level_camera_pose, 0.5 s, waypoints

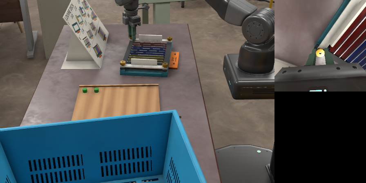R -47 892 1992, 0 100 0, 50 0 -86, 24. Base. Camera 951, -1 53 85, 100 2 0
R488723748500600500550500414024 B500500500

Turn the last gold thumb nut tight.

R488723748500600500494500400000
